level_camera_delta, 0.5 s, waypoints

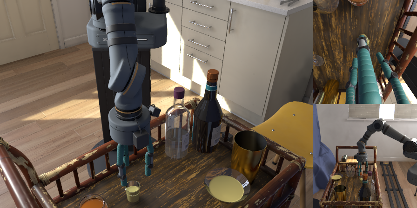R -64 619 590, 0 100 1, -100 0 1, 68. Base. Camera 1410, 0 56 83, 100 0 0

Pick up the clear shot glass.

R495512490499500500500
